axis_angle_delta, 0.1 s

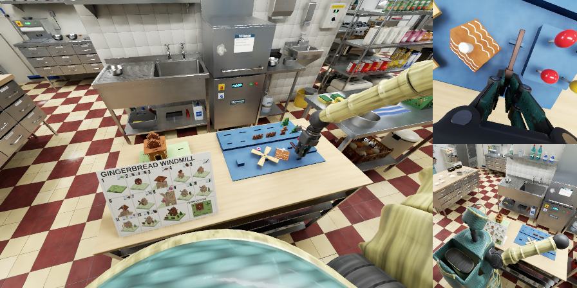R 652 -574 903, 0 1 -100, 10 -100 -1, 13. Base. Head -8 45. Camera 131 -12 1566, 70 -10 -71, -14 -99 0

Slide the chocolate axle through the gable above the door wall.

position: 0.0 0.2 0.1; rotation: -0.28 -0.94 0.20 0.1; gripper: 0.0
base: 0.0 0.0 0.0
head: -0.1 0.0
